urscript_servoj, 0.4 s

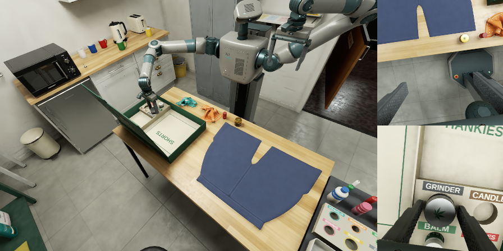R joints 99 52 -112 90 -85 75 -143, 641 -390 55, 0 0 -100, 0 -100 0, 68. L joints 19 133 23 122 -30 98 -142, 270 350 482, 0 0 -100, 0 -100 0, 128. Torso joints 673. Base. Camera 1166 576 978, -45 -50 -74, -66 75 -11
servoj([1.7257, 0.9029, -1.9569, 1.5746, -1.4763, 1.3094, -2.4969]) # right
rq_move(119) # right
servoj([0.3349, 2.3298, 0.4065, 2.1268, -0.5292, 1.7129, -2.4713]) # left
rq_move(0) # left
set_torso([0.673])
set_base([0.000, 0.000, 0.0000])

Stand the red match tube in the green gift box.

servoj([1.8372, 0.9037, -1.9560, 1.6585, -1.4231, 1.3881, -2.4285]) # right
rq_move(127) # right
set_base([0.000, 0.000, 0.0001])
